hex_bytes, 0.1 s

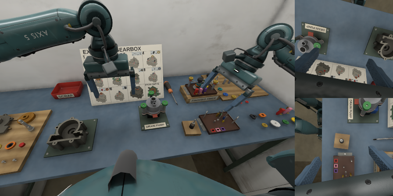R 252 294 308, -36 93 -8, -37 -6 93, 110. L -109 258 290, 0 100 0, -99 0 -15, 110. Base. Head -9 45. Camera 1354, 0 70 71, 100 0 0

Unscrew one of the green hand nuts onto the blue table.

88986C82F8137DF8E4000800800800800800800000800800800800800
